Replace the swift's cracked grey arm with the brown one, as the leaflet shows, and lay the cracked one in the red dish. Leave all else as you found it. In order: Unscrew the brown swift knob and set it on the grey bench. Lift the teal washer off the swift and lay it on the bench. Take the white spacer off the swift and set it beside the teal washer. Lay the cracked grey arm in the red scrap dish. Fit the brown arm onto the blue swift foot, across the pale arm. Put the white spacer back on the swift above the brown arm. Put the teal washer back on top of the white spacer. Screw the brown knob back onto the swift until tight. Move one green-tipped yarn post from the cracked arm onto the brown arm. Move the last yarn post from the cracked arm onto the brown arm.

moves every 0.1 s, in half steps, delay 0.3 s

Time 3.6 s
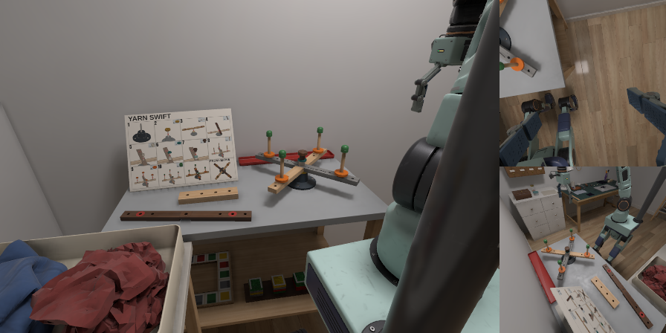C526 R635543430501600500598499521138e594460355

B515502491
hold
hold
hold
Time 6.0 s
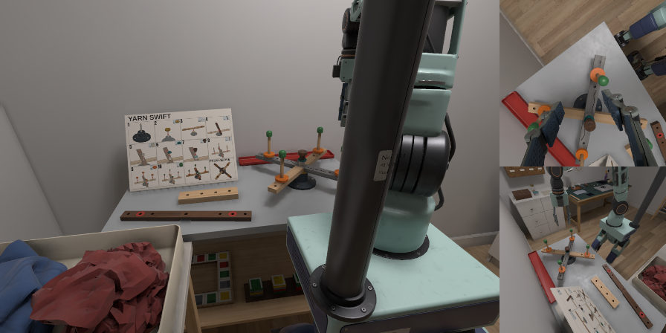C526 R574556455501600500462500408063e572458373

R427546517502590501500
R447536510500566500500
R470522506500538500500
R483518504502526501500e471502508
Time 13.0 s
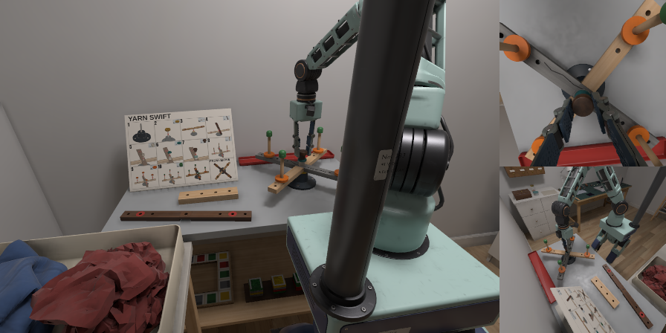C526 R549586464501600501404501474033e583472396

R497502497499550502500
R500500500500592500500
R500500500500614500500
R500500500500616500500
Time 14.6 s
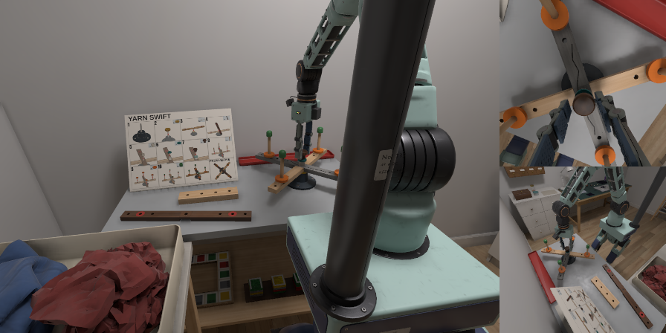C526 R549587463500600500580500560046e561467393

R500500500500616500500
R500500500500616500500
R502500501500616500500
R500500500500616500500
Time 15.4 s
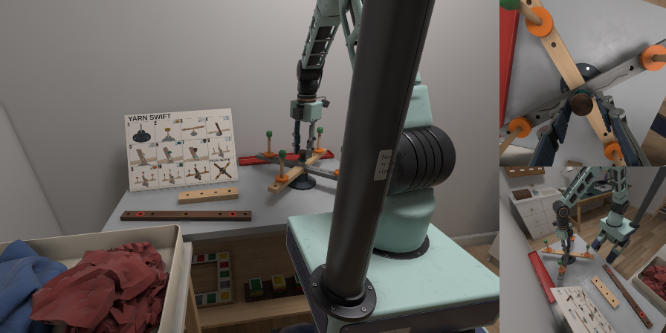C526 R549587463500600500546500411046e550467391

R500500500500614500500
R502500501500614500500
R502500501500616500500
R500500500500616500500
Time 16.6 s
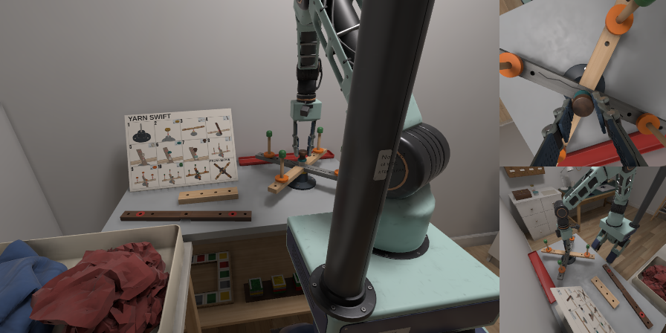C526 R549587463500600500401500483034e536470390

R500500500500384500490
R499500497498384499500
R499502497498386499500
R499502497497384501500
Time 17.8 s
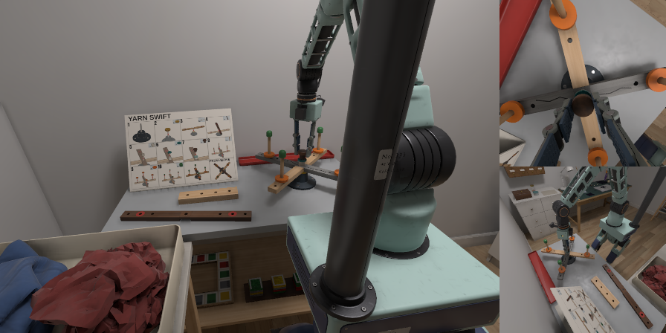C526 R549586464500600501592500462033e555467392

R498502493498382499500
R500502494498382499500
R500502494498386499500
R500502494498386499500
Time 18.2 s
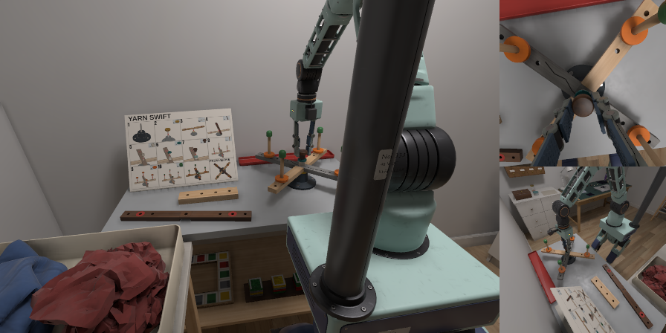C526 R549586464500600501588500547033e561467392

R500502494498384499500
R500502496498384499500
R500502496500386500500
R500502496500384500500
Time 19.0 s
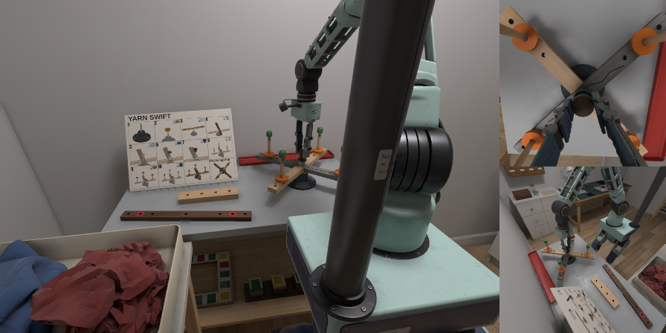C526 R549586464500600500440500580033e573469394

R499502497499384502500
R497502497499392502500
R497502497499432502500
R497502497499476502500
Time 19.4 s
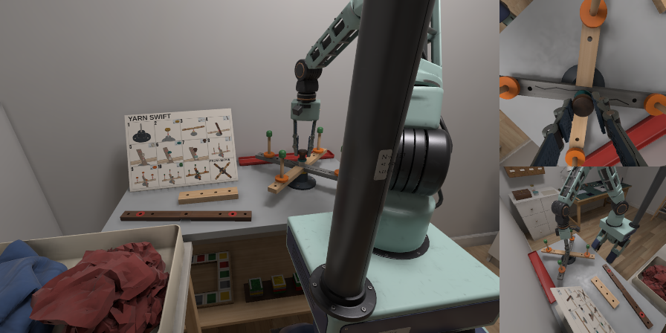C526 R549586464501600500400501505033e580471396

hold
hold
R500500500500500500500
hold
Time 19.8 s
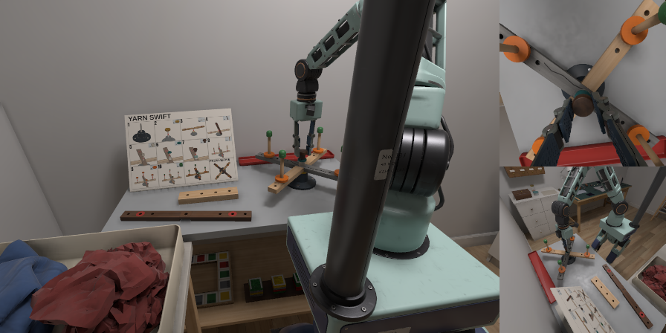C526 R549586464501600500403501474033e583472396

hold
hold
R498500499500504500512
R497502497499512502500
R499502497499550502500
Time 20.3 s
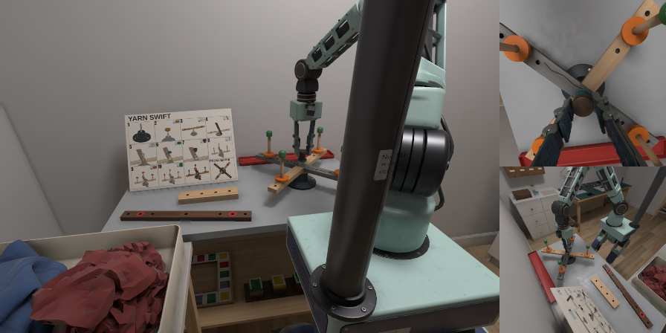C526 R549586464501600500404501474033e583472396

R500502500500592500500
R498500499500612500500
R500500500500616500500
R502498501498616499500
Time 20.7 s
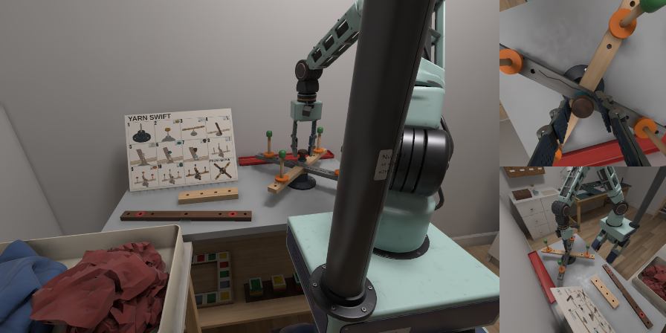C526 R549587463500600500401500511046e580471396

R500498500498616499500
R500500500501614498500
R500500500501614498500
R500500500500612500500
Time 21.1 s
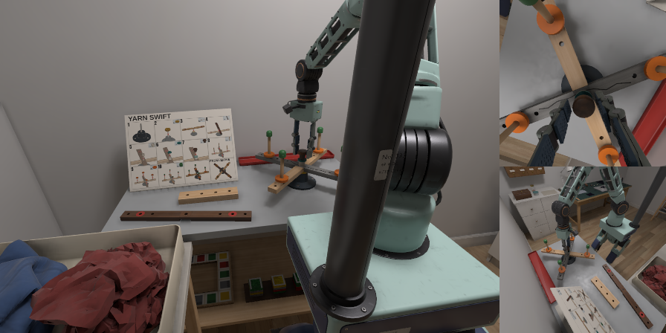C526 R549586463500600500444500583045e572469394

R500500500500614500500
R500500500500616500500
R500500500500614500500
R500500500500614500500
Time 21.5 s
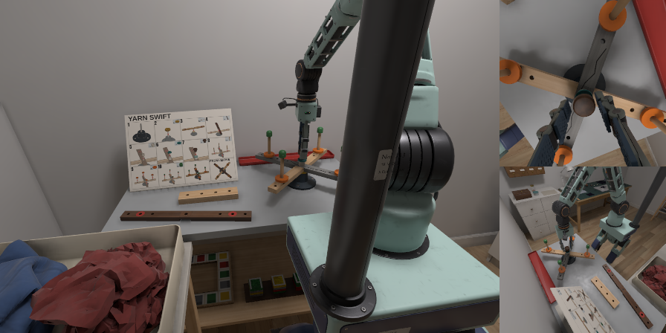C526 R549586463500600500527500596045e566467393

R500500500500616500500
R500500500500616500500
R502500501500616500500
R500500500500616500500
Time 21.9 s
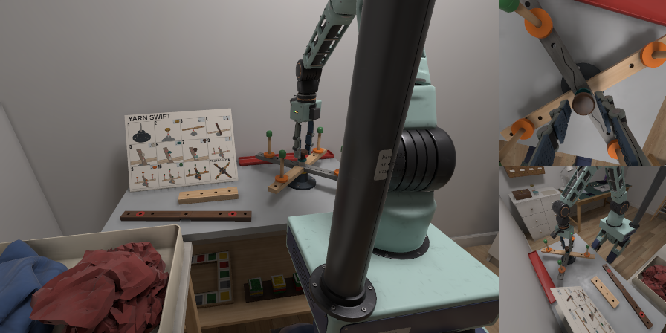C526 R549587463500600501591500542045e560467392

R499500502500616500500
R500500500500614500500
R500500500500614500500
R500500500500616500500
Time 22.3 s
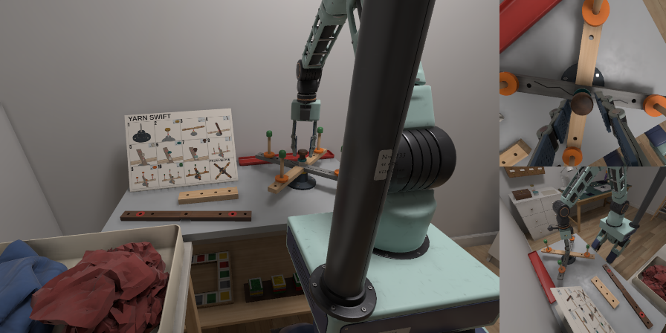C526 R549587463500600500590500457045e554467392

R500500500500616500500
R502500501500614500500
R500500500500614500500
R500500500500616500500
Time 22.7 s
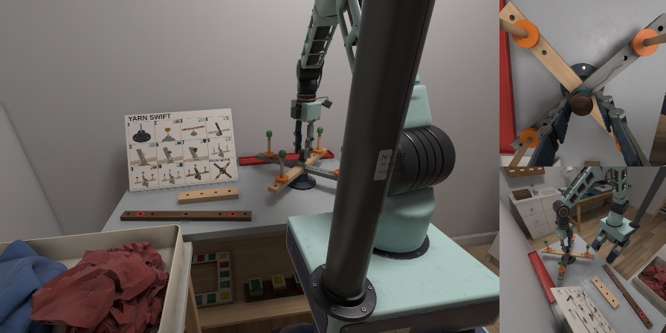C526 R549586463500600500525500403045e548467391

R501500498500616500500
R500500500501616498500
R500500500501614498500
R500500500500614500500e475506497
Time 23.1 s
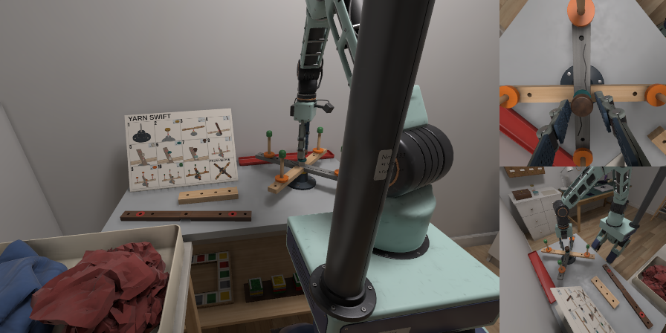C526 R549586463500600500442500418045e542468391

R502500501500606500481
R502500501500566500500
R498500499500514500500
R500500500500454500500
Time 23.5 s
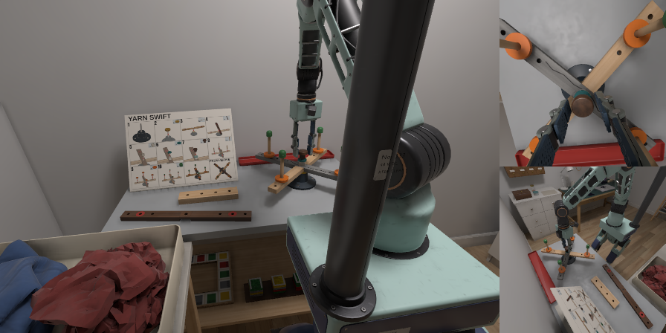C526 R549587463500600500401500488042e535470390

R500500500500410500500
R500500500500388500500
R500500500500384500490
R498500499500384500500
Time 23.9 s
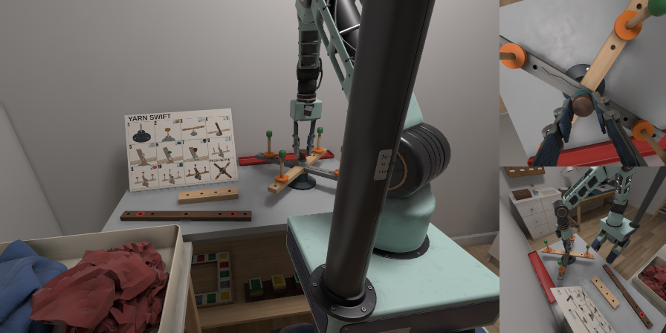C526 R549586463500600500406500465034e538470391

R499500497500384500500
R499500497500384500500
R499500497500384500500
R497500497498386499500
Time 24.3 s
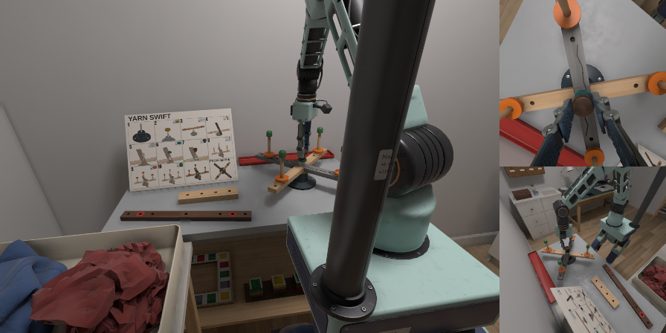C526 R549586464500600500466500406034e544468391

R497502497498384499500
R498502495499384502500
R498502495497384501500
R498502495498384499500
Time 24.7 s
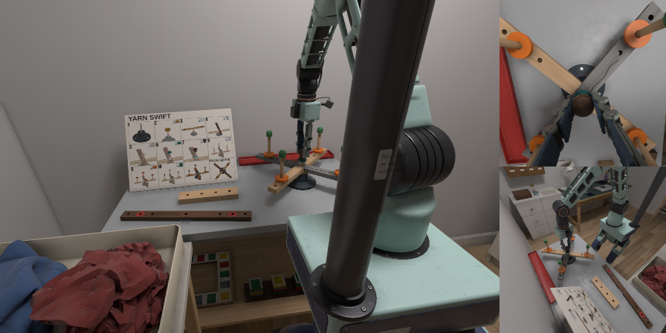C526 R549586464500600501551500414034e550467391

R498502495498386499500
R498502495498384499500
R498502493498384499500
R498502493498384499500
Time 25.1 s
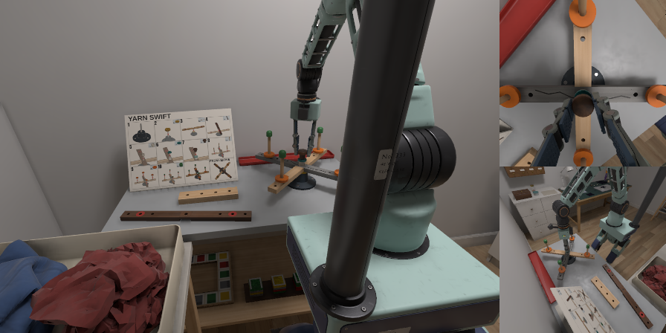C526 R549586464500600501599500483034e556466392

R500502494498384499500
R500502494498386499500
R500502494498384499500
R500502494499384497500
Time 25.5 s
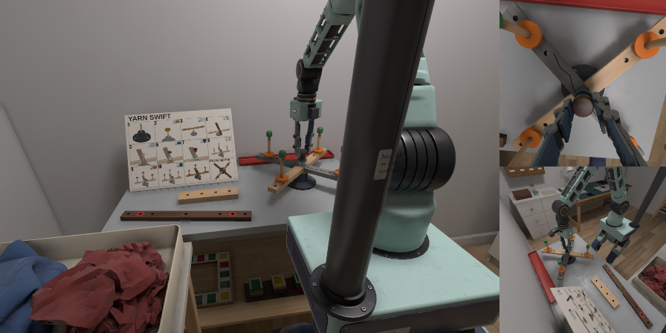C526 R549586464499600501576500565034e562467393

R500502494501384498500
R500502496500384500500
R500502496500382500500
R500502496500382500500
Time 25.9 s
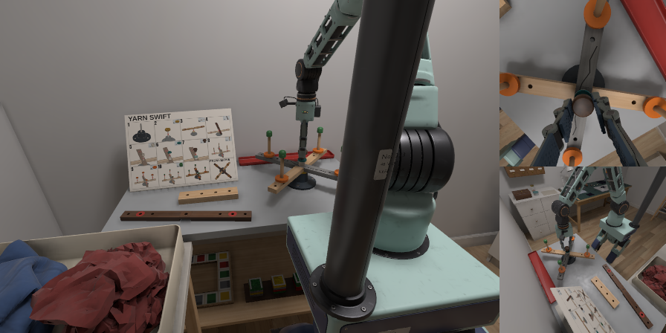C526 R549586464500600500501500600034e568468393

R500502496500384500500
R500502496499386502500
R499502497499384502500
R499502497499384502500
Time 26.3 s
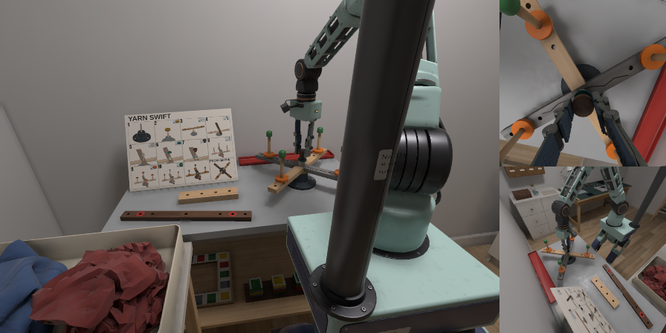C526 R549586464501600500424500565034e574469394

R497502497499390502500
R497502497499432502500
R497502497499478502500
hold
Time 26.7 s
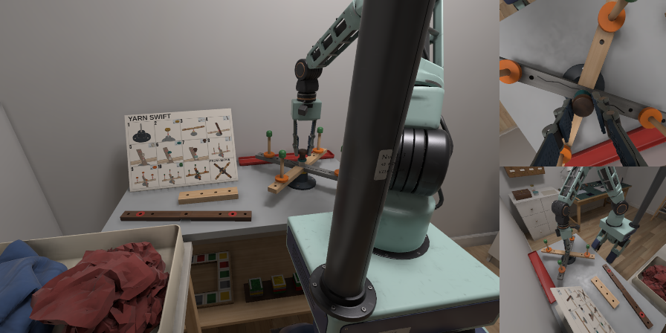C526 R549586464501600501401501484034e582472396

hold
R500500500500500500500
hold
hold
hold
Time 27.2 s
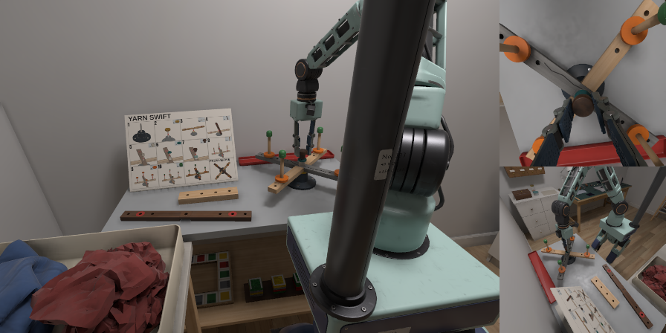C526 R549586464501600501403501474034e583472396

R498500499500502500511
R497502497499512502500
R497502497499552502500
R500500500500592500500
R500500500498610499500
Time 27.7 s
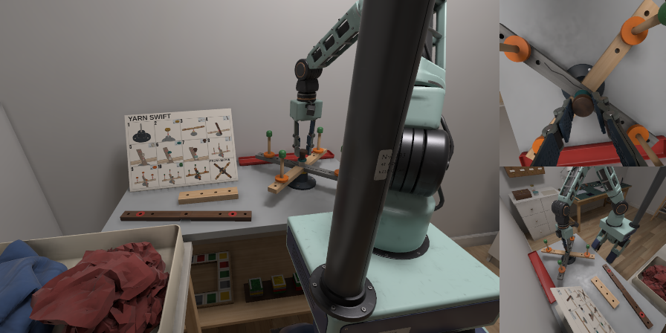C526 R549586464500600500403501475038e582472396

R500500500498616499500
R500500500500616500500
R500500500501614498500
R502500501500614500500
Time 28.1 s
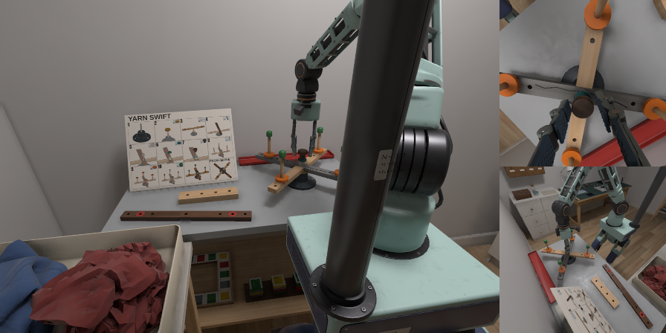C526 R549586463500600500409500542045e576469395

R499498502500616500500
R500500500498616499500
R500500500498616499500
R500500500500616500500
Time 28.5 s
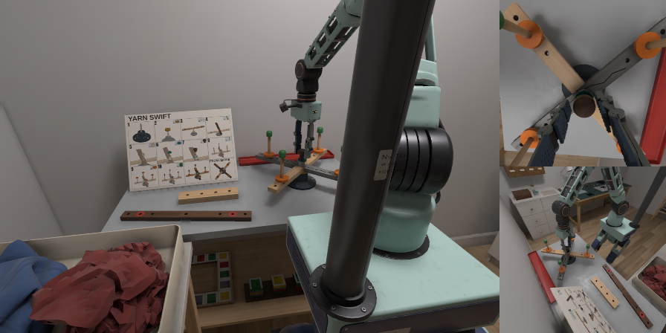C526 R549586463500600500473499596045e569468393

R500500500501614498500
R500500500500616500500
R500500500500616500500
R501500498500614500500
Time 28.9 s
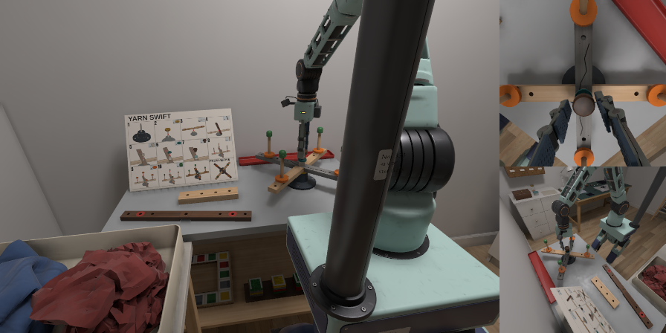C526 R549586463500600500556500583045e563467393

R500500500500614500500
R501500503500614500500
R500500500500614500500
R500500500500616500500
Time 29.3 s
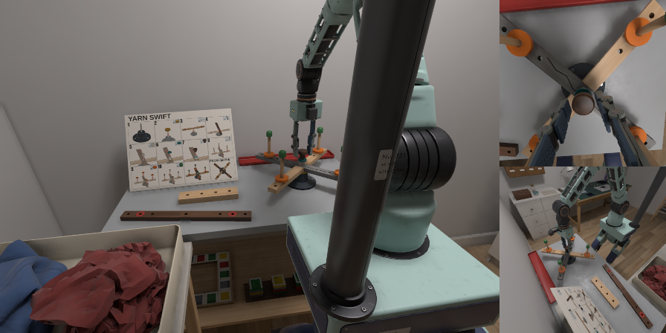C526 R549586463500600500600500510045e557466392

R500500500500616500500
R500500500500614500500
R500500500500614500500
R500500500500614500500
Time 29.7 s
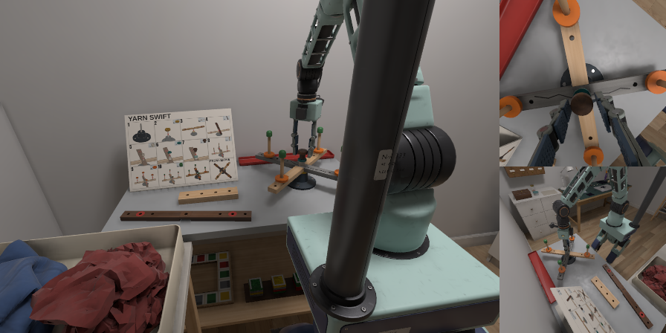C526 R549586463500600500572500430045e551467391

R500500500500614500500
R500500500500616500500
R500500500500616500500
R502500501500614500500
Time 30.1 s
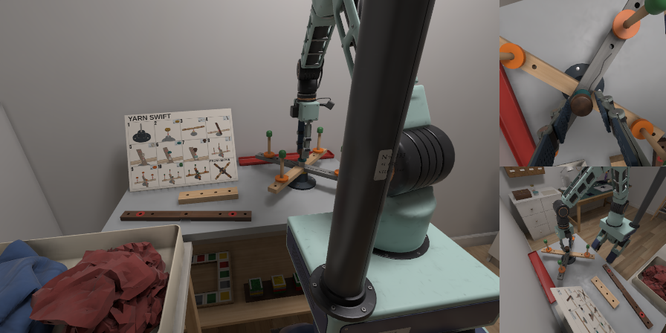C526 R549586463500600500494500400045e545468391

R502500501500616500500
R500498500500616500500e473508498
R500500500501606498481
R500500500501564498500
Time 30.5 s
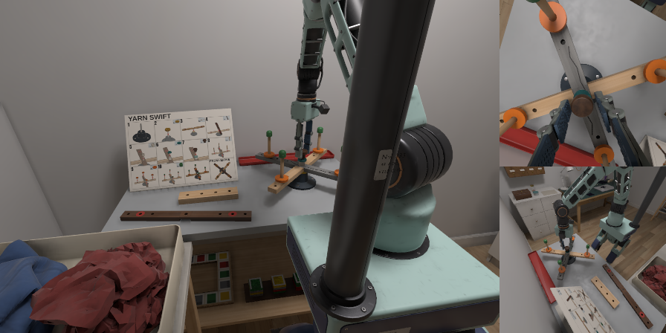C526 R549586463500600500420500441045e538469390

R498500499500514500500
R500500500500454500500
R500500500500410500500
R500500500500390500500
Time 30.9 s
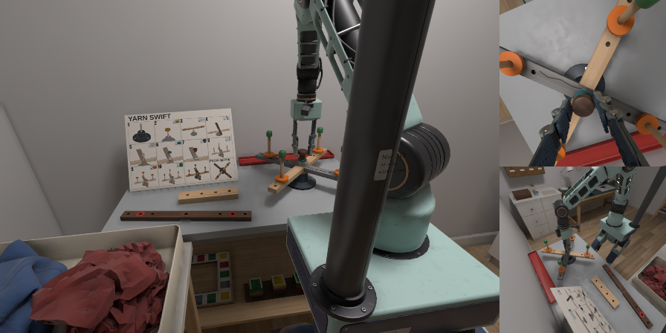C526 R549586463500600500400500498034e535470390

R500500500498386499490
R500500500498384499500
R499500497500384500500
R499500497499386502500
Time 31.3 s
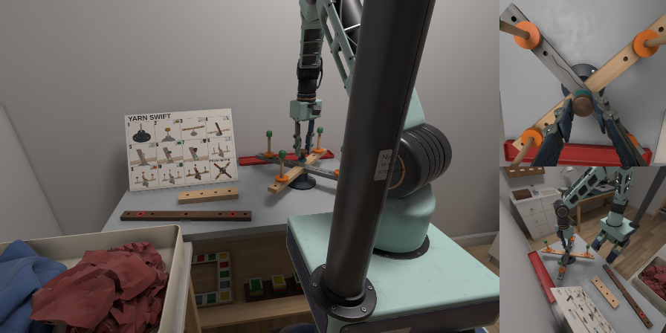C526 R549586463500600501423500437033e541468390

R499500497498384499500
R497500497498384499500
R497500497497384501500
R498500495497386501500
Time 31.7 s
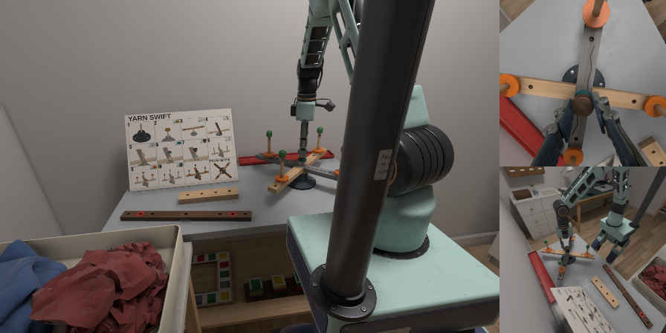C526 R549586464500600501498501400033e547467391

R498500495497384501500
R498500495497386501500
R498500495498386499500
R498500495498386499500
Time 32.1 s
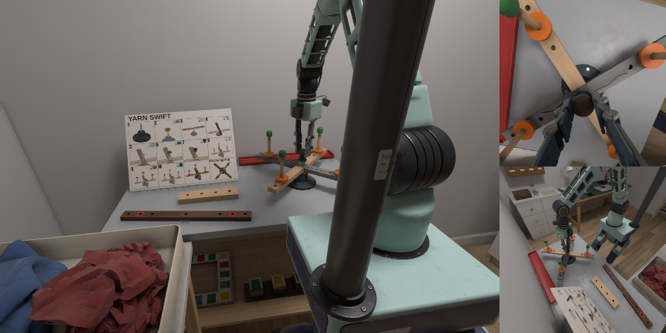C526 R549586464500600501576500435033e553466391

R498500493498384499500
R498500493498384499500
R500500494498386499500
R500500494498386499500
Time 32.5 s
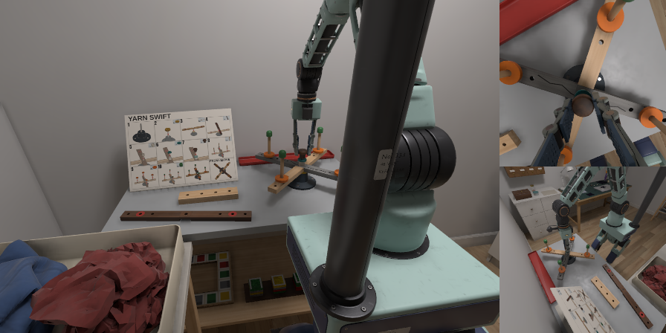C526 R549586464500600501599500516033e559466392

R500500494498384499500
R500500494499386497500
R500500496501382498500
R500500496500382500500
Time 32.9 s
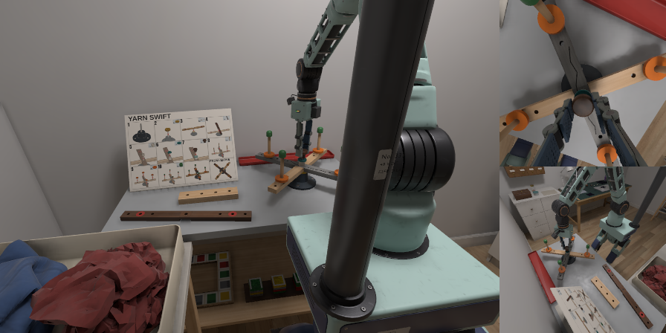C526 R549586464499600501552500586033e565467393

R500498496500384500500
R500498496500384500500
R500498496500386500500
R500498496500384500500
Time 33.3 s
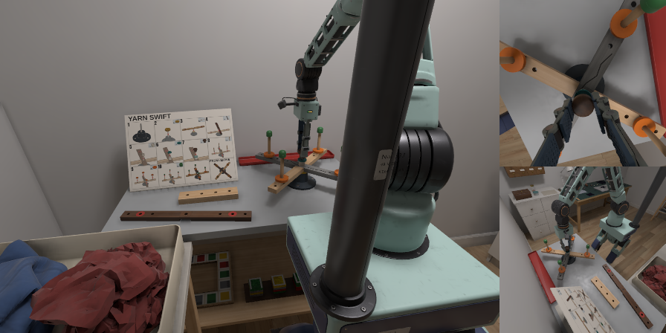C526 R549586464500600500467500594033e571468394

R499498497499384502500
R499500497499386502500
R499502497499392502500
R499500497499432502500
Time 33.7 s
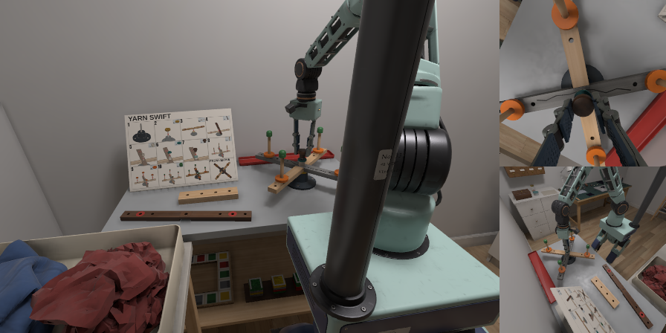C526 R549585464501600501407500536033e578470395

hold
hold
R496502499500500500500
hold
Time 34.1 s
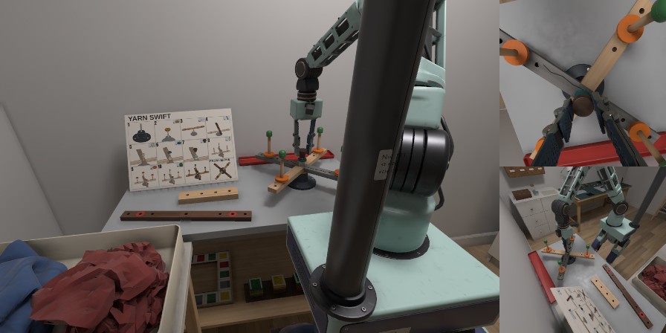C526 R549585464500600500403500475033e582471395

hold
R497488497
R499474497499506502500
R509466499499528502500
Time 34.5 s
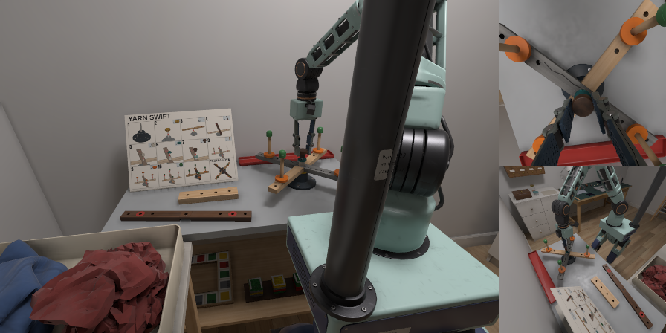C526 R549585464501600501404501474033e582471395

R522466500498552499500
R537480499498568499500
R545500500500576500500
R555530502500578500500
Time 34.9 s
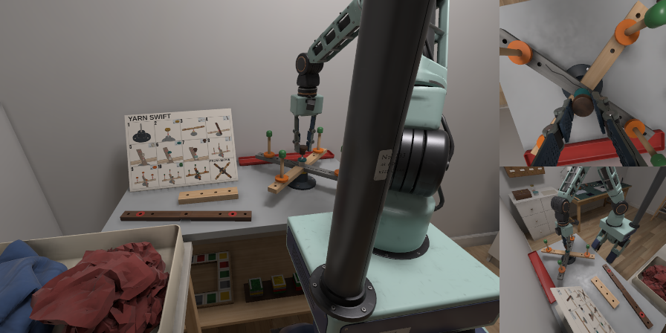C526 R550580463500600500401500487033e581469392

R562554504498578499500
R564568507499578497500
R560572510501578498500
R558572511501578498500
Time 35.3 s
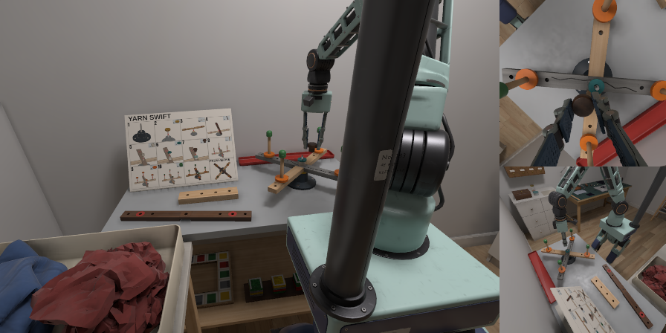C526 R561582463500600500409500542033e581469392

R554570514501578498500
R548566514501570498500
R543558512503560499500
R527544508503540499500
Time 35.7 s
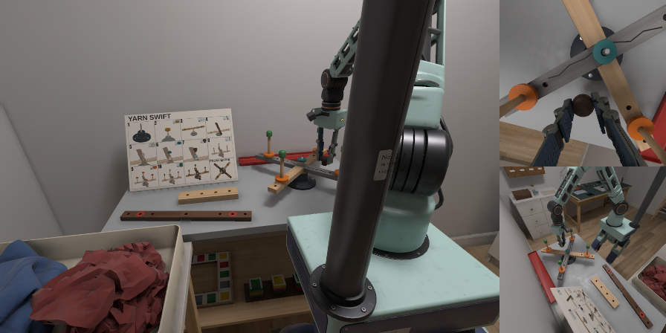C526 R574598466500600499449500586033e583475399

R512530502500518500500
R504524501
R500518500
R498510499
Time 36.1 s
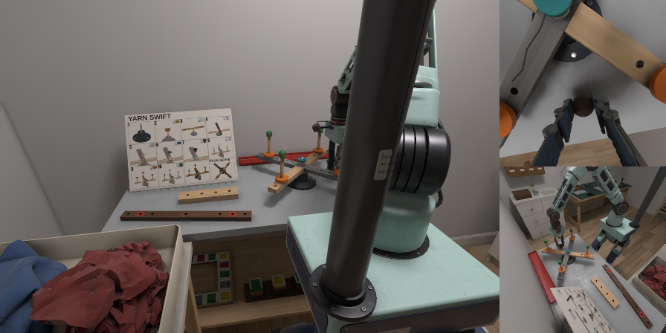C526 R581610468500600500484500599033e584480405

hold
R500502500500500500500
hold
R500504500500500500517
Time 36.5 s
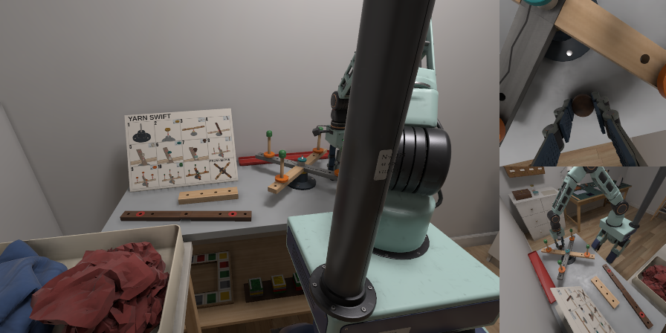C526 R581613468500600500485500599033e584481406

hold
hold
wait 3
R498500499
hold
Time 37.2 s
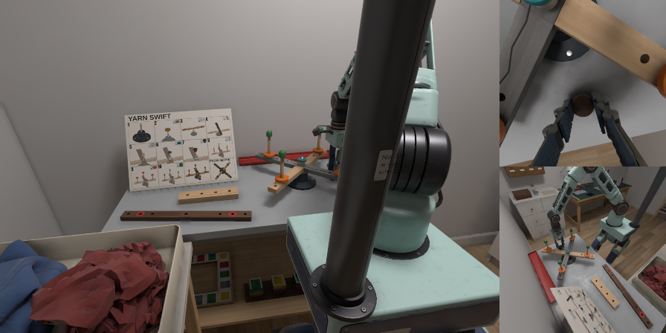C526 R582613468500600500486500599037e584481406

R500498500
R500488500
R500474500500502500500
R494456500500512500500
